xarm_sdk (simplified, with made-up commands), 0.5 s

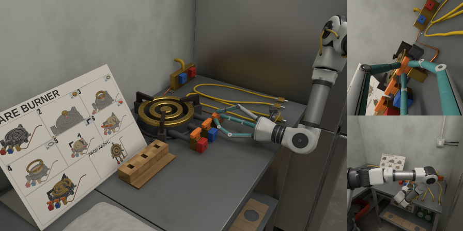R 350 -599 878, 76 -65 -5, -4 4 -100, 18, tips 0 -17 199, 15 4 198, -13 5 198. Base. Camera 596 347 1489, -8 -84 -53, -100 9 0
arm.set_servo_cartesian([349.8, -599.3, 878.2, -93.1, 0.1, -130.6])
arm.set_gripper_position(89)
arm.move_thumb(0.0, -16.7, 199.2)
arm.move_index(15.1, 4.2, 198.5)
arm.move_middle(-13.4, 4.6, 198.5)
base.move(0.0, 0.0, 0.0)

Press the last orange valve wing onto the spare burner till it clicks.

arm.set_servo_cartesian([348.0, -599.7, 860.3, -94.2, -0.3, -130.4])
arm.set_gripper_position(124)
arm.move_thumb(0.0, 13.3, 187.2)
arm.move_index(-18.9, -10.8, 182.5)
arm.move_middle(19.6, -11.4, 182.5)
base.move(-0.2, -0.1, 0.0)
